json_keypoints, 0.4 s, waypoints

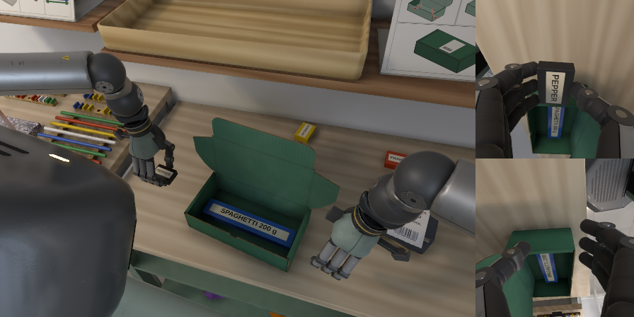R 404 -213 133, 4 25 -97, -99 12 -1, 60, tips 0 -39 144, 23 38 147, 0 38 146, -23 38 147. L 479 238 131, -1 -14 -99, 99 -13 1, 35, tips 0 27 144, 23 -27 146, 0 -26 146, -23 -26 146. Base. Camera 69 -167 763, 61 27 -75, 35 -93 -6
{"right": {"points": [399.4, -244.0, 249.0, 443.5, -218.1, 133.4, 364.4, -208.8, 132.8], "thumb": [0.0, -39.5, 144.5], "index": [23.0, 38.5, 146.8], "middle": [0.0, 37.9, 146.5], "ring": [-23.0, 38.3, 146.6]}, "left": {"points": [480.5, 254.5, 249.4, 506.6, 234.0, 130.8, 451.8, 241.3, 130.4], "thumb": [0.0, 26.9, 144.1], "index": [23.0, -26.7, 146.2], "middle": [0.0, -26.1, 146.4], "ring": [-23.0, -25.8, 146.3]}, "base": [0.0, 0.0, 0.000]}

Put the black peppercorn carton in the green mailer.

{"right": {"points": [399.8, -243.3, 249.2, 454.6, -218.8, 133.6, 354.1, -206.9, 132.8], "thumb": [0.0, -53.5, 148.5], "index": [23.0, 64.5, 147.8], "middle": [0.0, 54.9, 149.5], "ring": [-23.0, 64.3, 147.6]}, "left": {"points": [480.3, 254.5, 249.6, 499.3, 235.0, 131.0, 458.9, 240.3, 130.6], "thumb": [0.0, 7.8, 138.0], "index": [23.0, -15.7, 144.1], "middle": [0.0, -14.0, 143.4], "ring": [-23.0, -14.6, 143.3]}, "base": [0.1, -0.1, 0.000]}
